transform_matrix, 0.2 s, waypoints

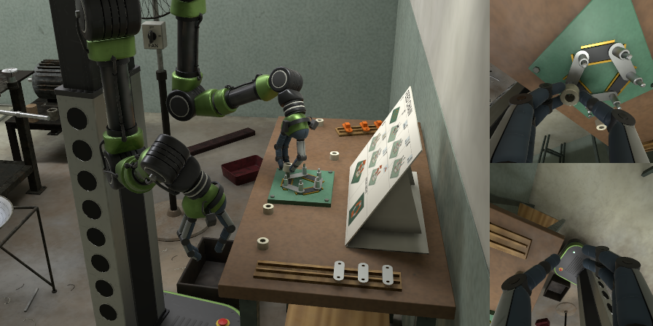R 360 -386 97, 0 0 -100, -77 -64 0, 33, tips 0 -26 145, 12 24 146, -12 24 146. L 389 118 60, -11 -15 -98, 81 -59 0, 17, tips 0 17 145, 12 -17 146, -12 -17 147. Base. Camera 825 -1350 820, -32 84 -44, 94 35 -3
right matrix: 0.642 -0.767 0.002 0.360 -0.767 -0.642 -0.003 -0.386 0.003 0.000 -1.000 0.097; gripper: 0.033; thumb: 0.000 -0.026 0.145; index: 0.012 0.024 0.146; middle: -0.012 0.024 0.146
left matrix: 0.579 0.808 -0.113 0.389 0.793 -0.590 -0.154 0.118 -0.191 0.000 -0.982 0.060; gripper: 0.017; thumb: 0.000 0.017 0.145; index: 0.012 -0.017 0.146; middle: -0.012 -0.017 0.147
base: 0.000 0.000 0.000

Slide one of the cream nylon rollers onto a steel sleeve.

right matrix: 0.642 -0.767 0.002 0.360 -0.767 -0.642 -0.002 -0.386 0.003 0.000 -1.000 0.097; gripper: 0.032; thumb: 0.000 -0.024 0.145
left matrix: 0.586 0.810 -0.024 0.388 0.810 -0.586 -0.035 0.116 -0.042 0.001 -0.999 0.052; gripper: 0.003; thumb: 0.000 0.009 0.142; index: 0.012 -0.008 0.143; middle: -0.012 -0.007 0.143
